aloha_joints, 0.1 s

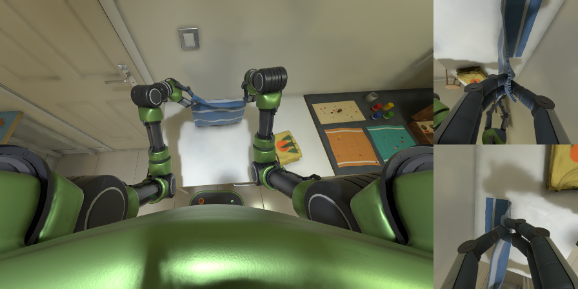R joints -8 17 128 5 -93 171, 569 -143 1071, 22 0 -97, -92 -32 -21, 0, tips 0 -7 144, 12 5 146, -12 -2 144. L joints 2 9 129 25 -79 -154, 555 103 1069, 22 -61 -76, 97 12 19, 0, tips 0 9 145, 12 -4 148, -12 -5 147. Torso joints 619. Base. Head 0 66. Camera 93 0 1602, 40 0 -91, 0 -100 0
[0.030, 0.157, 2.251, 0.439, -1.381, -2.688, 0.00, 0.000, 0.009, 0.145, 0.012, -0.004, 0.148, -0.012, -0.005, 0.147, -0.148, 0.305, 2.229, 0.089, -1.621, 2.983, 0.00, 0.000, -0.007, 0.144, 0.012, 0.005, 0.146, -0.012, -0.002, 0.144, 0.619, 0.000, 0.000, 0.000, -0.001, 1.152]

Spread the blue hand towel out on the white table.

[0.023, 0.026, 2.304, 0.435, -1.325, -2.718, 0.00, 0.000, -0.018, 0.129, 0.012, 0.020, 0.134, -0.012, 0.017, 0.135, -0.149, 0.185, 2.286, 0.098, -1.594, 2.980, 0.00, 0.000, 0.018, 0.129, 0.012, -0.017, 0.135, -0.012, -0.016, 0.136, 0.619, 0.000, 0.000, 0.000, -0.001, 1.152]
